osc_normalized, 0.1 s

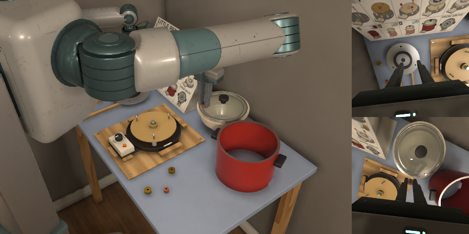R 591 -140 164, 0 0 -100, -10 -100 0, 17. L 631 244 148, 0 0 -100, -31 -95 0, 46. Base. Camera -306 -674 961, 62 46 -64, 58 -81 -2

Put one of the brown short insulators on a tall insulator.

[-0.046, 0.140, -0.014, -0.003, 0.001, 0.017, 1.00, 0.000, 0.000, 0.000, 0.000, 0.000, 0.000, 0.28, 0.000, 0.000, 0.000]
